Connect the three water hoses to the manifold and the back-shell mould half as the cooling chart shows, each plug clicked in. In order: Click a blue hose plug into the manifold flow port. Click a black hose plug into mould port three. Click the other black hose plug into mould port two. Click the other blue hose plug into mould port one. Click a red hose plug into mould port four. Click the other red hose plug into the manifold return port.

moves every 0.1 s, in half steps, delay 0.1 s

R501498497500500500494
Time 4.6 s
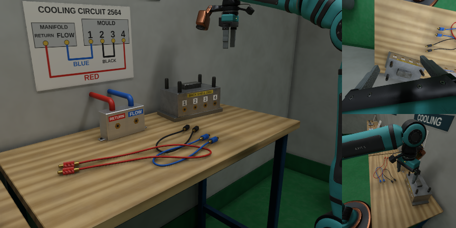C517 R560523549500600500457500410110

R498502492502502504500
R495508485505508511489
R490514474510512517500
R486520467514518524490
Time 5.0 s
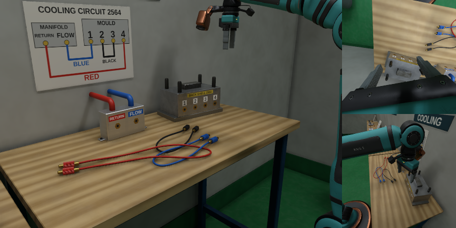C517 R559524548497600502455500411093

R482524462517520530500
R480526461520522530489
R480526461520522530500
R481526460522522529489
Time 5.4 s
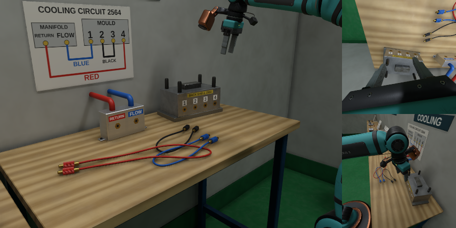C517 R556529542481597513444500417072

R482526462522522529500
R483526461523522529489
R483524461525522527500
R485524462525522527490
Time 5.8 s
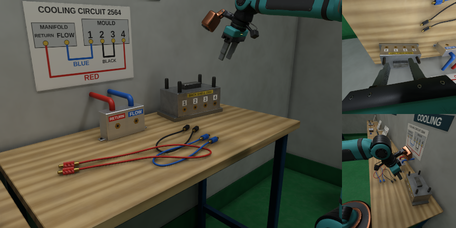C517 R552534536468590529433500425050

R487524462526522524500
R487524463526522524494
R489522467524520520500
R490516473521516517500
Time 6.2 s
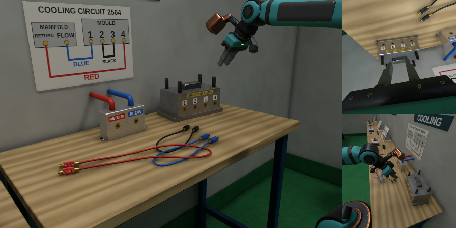C517 R549539530460579547424500435034

R495510482515510512500
hold
hold
R502498499
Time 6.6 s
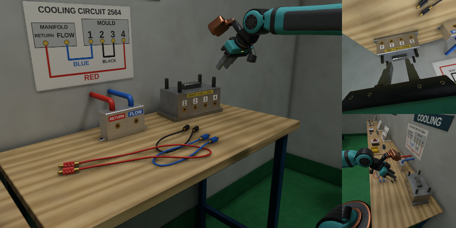C517 R548541527458572556420500440034

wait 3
R503496498
hold
R505494497
R503496498
hold
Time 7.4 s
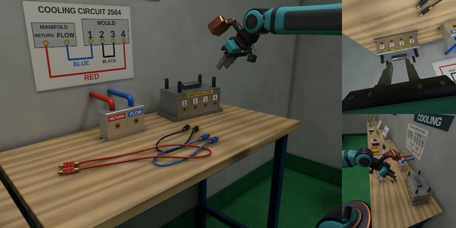C517 R548540527458572556420500440034

hold
E498503
E485521
E463551
E440584
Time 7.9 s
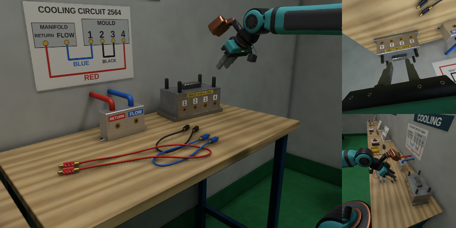C517 R548540526458572556420500440034

E424606
E422609
E434592
E457560
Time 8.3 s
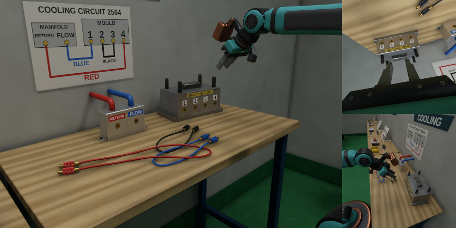C517 R548540526458572556420500440034

hold
hold
hold
hold
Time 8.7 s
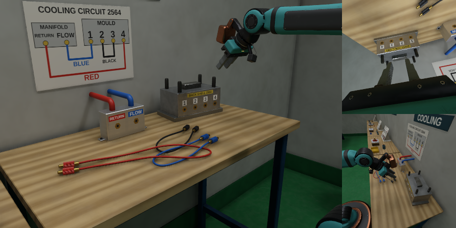C517 R548540526458572556420500440034

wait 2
R496508489502510501500
R488520479502520501500
R482534464502532501500
R477542458502540501500
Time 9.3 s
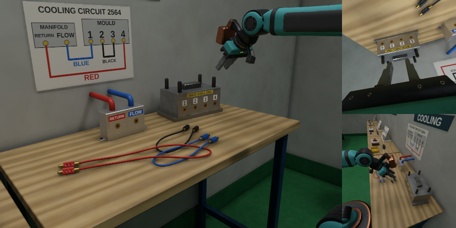C517 R547542525461571558417500444034

R474546454502544501500
R473548452504546502500
R473548451504546502500
R475550451504548501500
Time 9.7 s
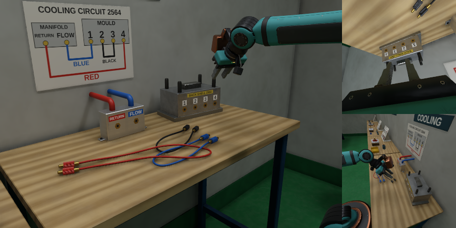C517 R543550518477571567406501467034

R475548449503548503500
R474548448504546503500
R474548448504546500500
R475548449502546500500
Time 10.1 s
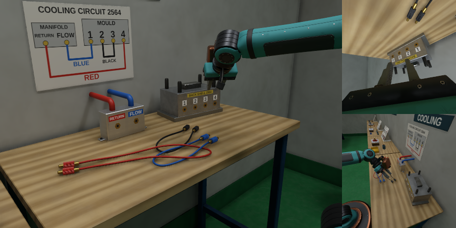C517 R538559509496568573400500495034

R475550448502546500500
R475550446502546500500
R475550445502546500500
R475548446502548498500
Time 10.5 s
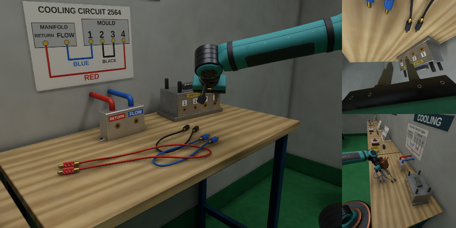C517 R533568500516567573403499522034

R475550445501548498500
R475550445501548497500
R474550444501546497500
R474548446499546498500
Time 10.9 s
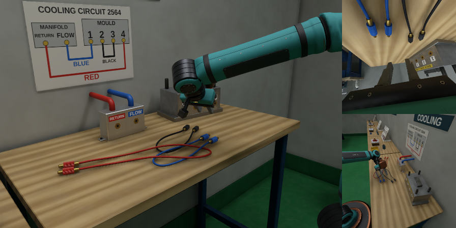C517 R528577490537565567413499549034

R477542450499540498500
R483534460500532500500
R490520477500520500500
hold
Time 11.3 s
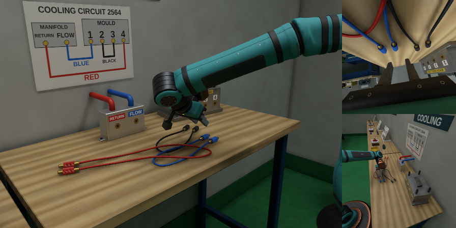C517 R524585481552564556427499568034

hold
hold
hold
hold
hold
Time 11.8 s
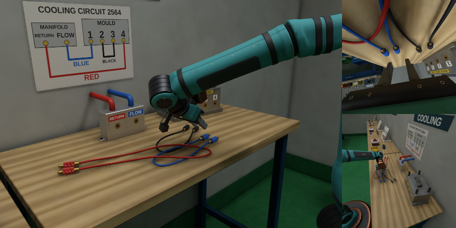C517 R523586480555564554430499571034

R501500501
hold
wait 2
R509516506
R516534513
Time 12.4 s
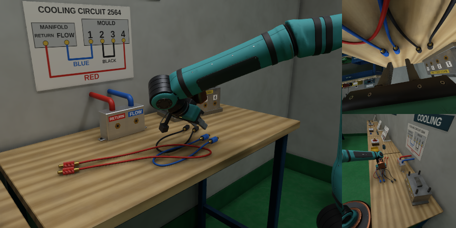C517 R523586480555564554430500571034

R520548517
R519548518
R516546515
R511538511
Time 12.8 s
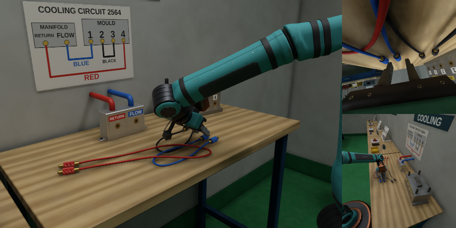C517 R526594483555564554430500571034

R509526506499498499500
hold
hold
R503498500499500501466
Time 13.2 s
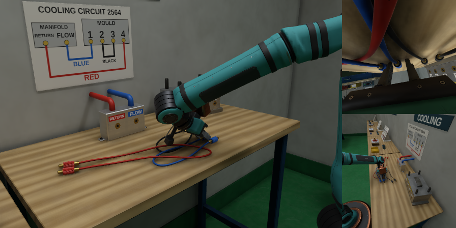C517 R527599484555564554430500571034

hold
hold
hold
hold
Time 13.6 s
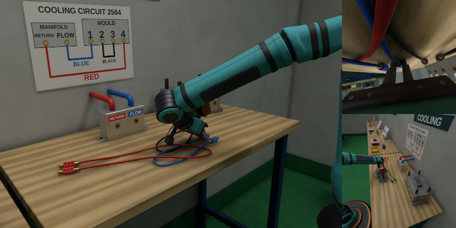C517 R527599484554564554430500571017

hold
R493488499500490500500
R484476499500480500500
R472464500501468501500
R463458498501462501500
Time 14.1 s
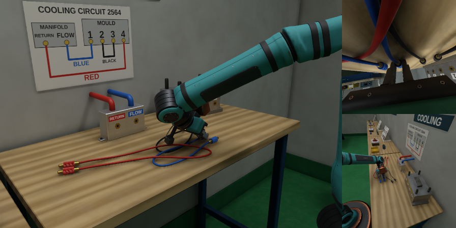C517 R526597484552564556426501567017

R456458500500456500500
R451460501500454500500
R450464503501454502500
R448470505501454502500
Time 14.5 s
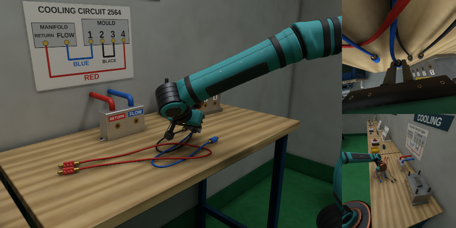C517 R519590484537564567412501547017

R446474507501454502500
R443480508500454500500
R440484509500454500500
R437488510500454502500
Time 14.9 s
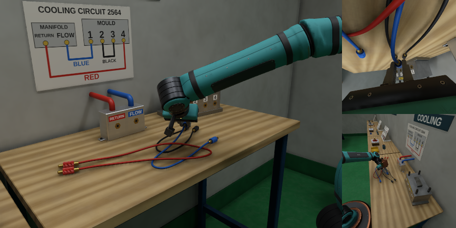C517 R509586485517564575402501521017

R435494511500452502500
R433496513500454502500
R430500512500454502500
R425500513500454502500
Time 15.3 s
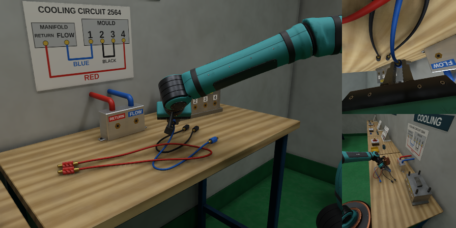C517 R497585487495564577400501493017

R423502514500452502500
R425504515500452502500
R433504516499454502500
R441506515499454502500
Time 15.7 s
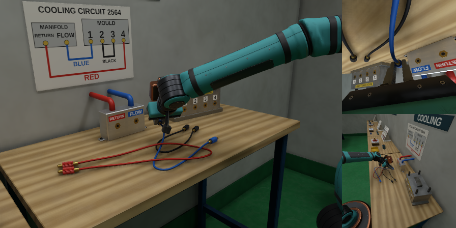C517 R483585490474564572406500465017

R449508516499456502500
R455512517499458502500
R461510521500468500500
R469508522500478500500
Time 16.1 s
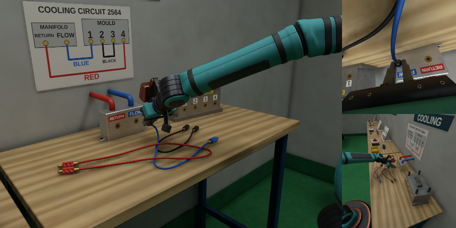C517 R473587492455564562419500442017

R481502518
R492500509
hold
hold
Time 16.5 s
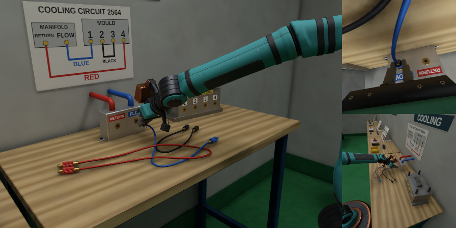C517 R469588495450564558425500434017

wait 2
R502498504500496503500
R502498507502494504500
R499498510
R495498512
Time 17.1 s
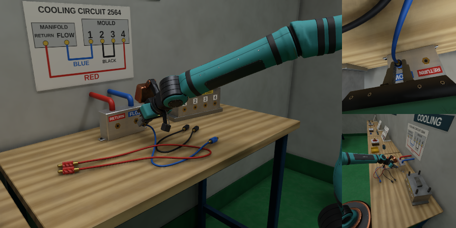C517 R469588496448564557426500433017

R489498515
R488498516
R485496519
R481496521
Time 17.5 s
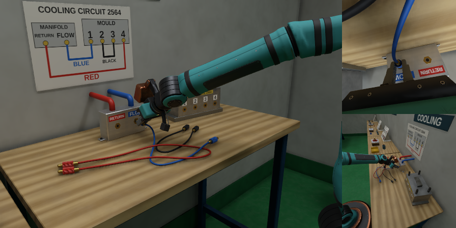C517 R467589498447563557427499432017

R478496524
R474496528
R477496525
R481498521
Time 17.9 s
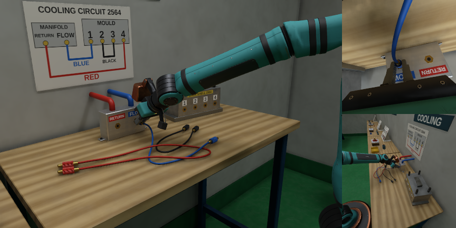C517 R465589500449565556426500433017

R495496506
R503496497
R505496494
hold
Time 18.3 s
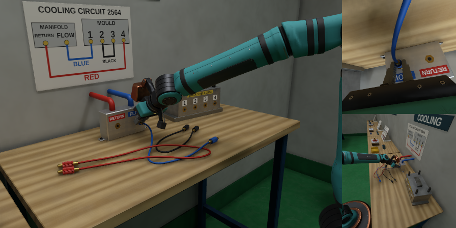C517 R465589501448565556426500432017

hold
hold
R504496498501500501517
hold
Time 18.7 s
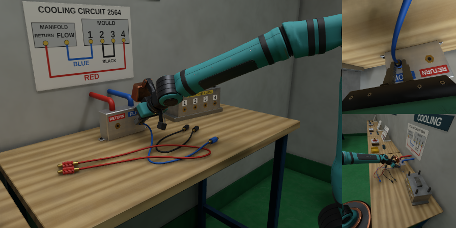C517 R465589501447563557426499432017

hold
hold
R508486494
R518466487
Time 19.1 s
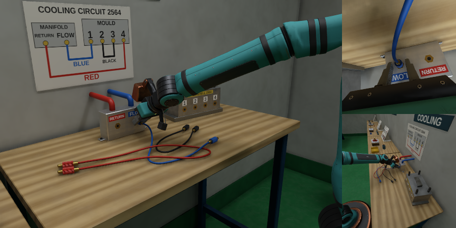C517 R465588501447563557426500432034

R535456483500508500500
R548464489500522500500
R558482498499536499500
R561496504498542499500
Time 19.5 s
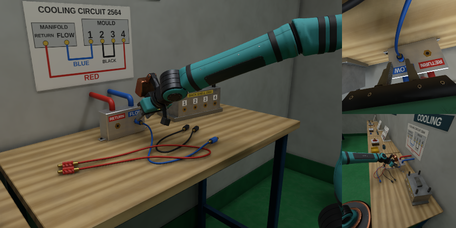C517 R470583498450563559423499436034

R567502507500546500500
R569502507500546500500
R570502506501546498500
R570504506499544497500
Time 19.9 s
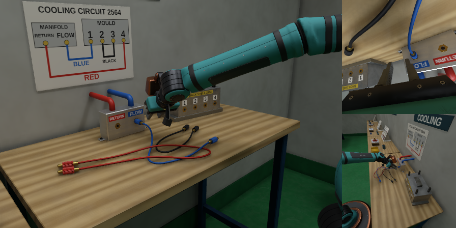C517 R481583499467563570409499458034

R571504505499544497500
R572504505498546499500
R571504503500546500500
R571504502500546500500
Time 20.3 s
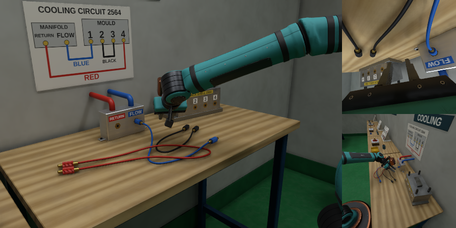C517 R493584500487564576401499484034

R570504500500546498500
R570504502498546498500
R568504501498546498500
R569504502498546500500
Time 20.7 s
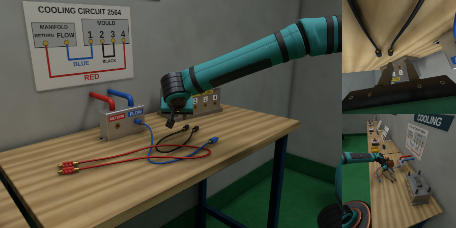C517 R505585501508564576401499511034

R565504500500542500500
R556504500500534500500
R540502500499524498500
hold
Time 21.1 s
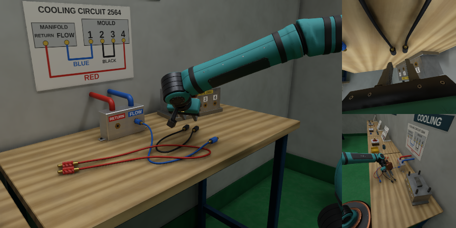C517 R516586501527565571407499536034

hold
R502498499500502500500
hold
hold
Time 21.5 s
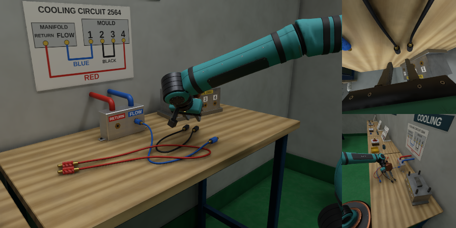C517 R519586501531565570409500541034

R508514512500502500500
R513532525500504500500
R513546529
R511548524502502499500
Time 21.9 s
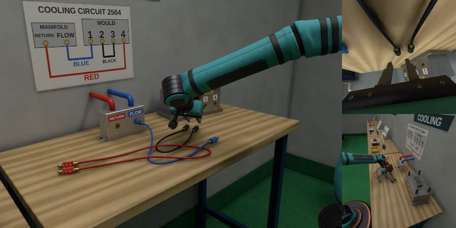C517 R520589504532565569410500543034

R508546512
R504540505
R503528501
hold
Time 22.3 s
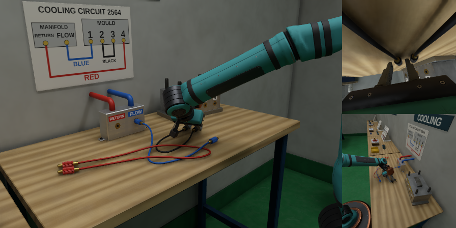C517 R521598506533564569410500543034

hold
R502498499498500501466
hold
hold
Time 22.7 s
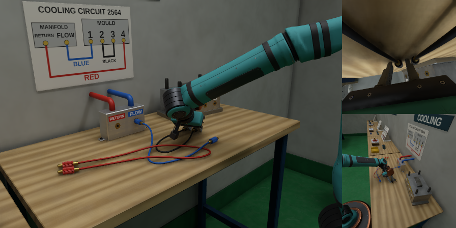C517 R521599506533564569410500543023

hold
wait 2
R503482507500492500500
R508466516501482502500
R515448528501470502500
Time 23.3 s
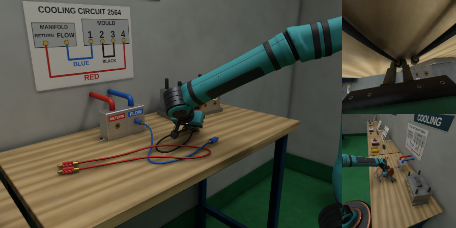C517 R521598507531564570409500541017

R522442536501464502500
R526446546502458499500
R530456551502456499500
R538466555502456500500
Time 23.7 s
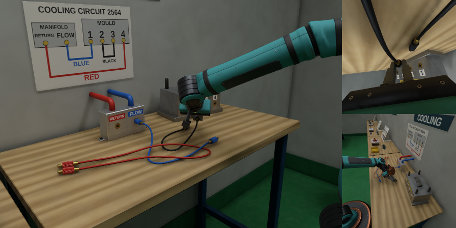C517 R524589513515564575402500520017

R542476560500456502500
R548486562500456502500
R550494566500456502500
R554498568500456500500
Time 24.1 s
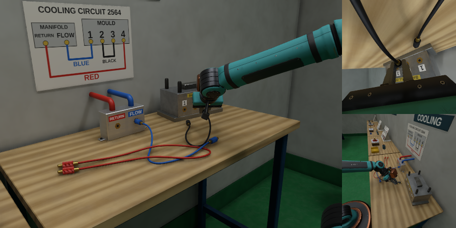C517 R532585524495565576400500493017

R555500570502456500500
R551502568502458500500
R546504565502462500500
R534506559500466500500
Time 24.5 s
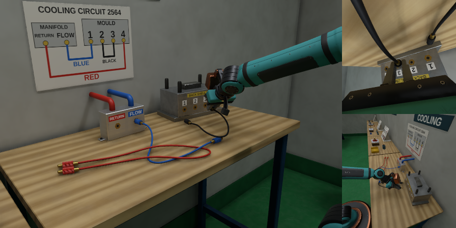C517 R541586536475565572406500467017

R519508550500468500500
R508508543502470501500
R498508539502476501500
R492506539502484501500
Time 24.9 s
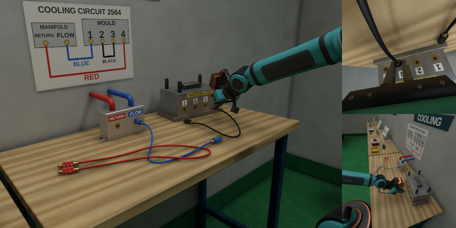C517 R544588545461565566414500450017

R491504527
hold
hold
R501496498
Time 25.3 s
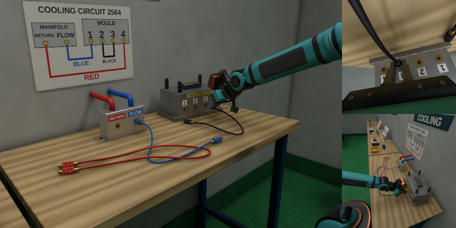C517 R542589550458564564416500445017

R501498498500498500500
hold
hold
hold
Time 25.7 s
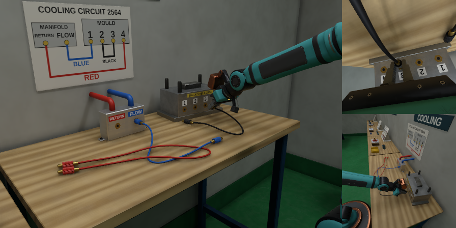C517 R542589550457564564417500445017

hold
hold
hold
R501496496
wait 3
R498498506502500501500
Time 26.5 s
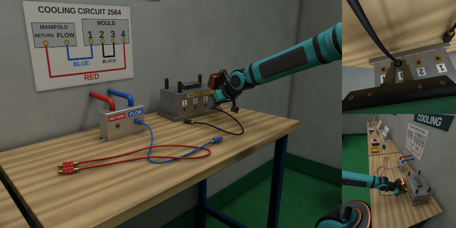C517 R542588550457564564417500445017

R496498514
R491498518
R490496519
R486496522
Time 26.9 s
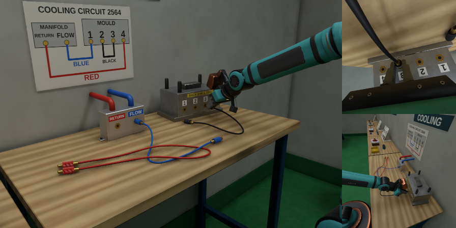C517 R541589552457564564417500445017

R483496525
R482496527
R480496530
R481496528
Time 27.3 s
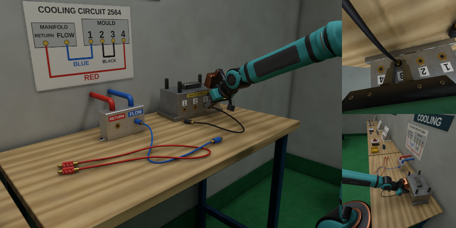C517 R539588554458565563417500445017

R485498523
R496496507
R503496495
R504496493
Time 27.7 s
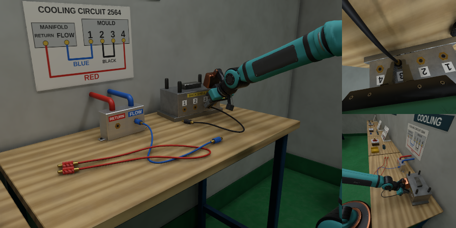C517 R538589555458566563417500445017

hold
R503496495503500502500
hold
hold
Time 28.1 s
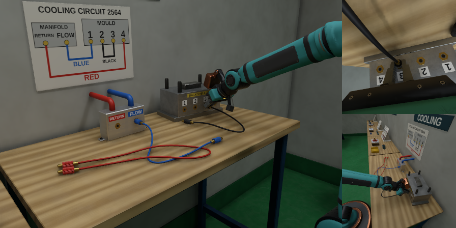C517 R538589555457564564417500445017

R503496495502500501517
hold
hold
hold
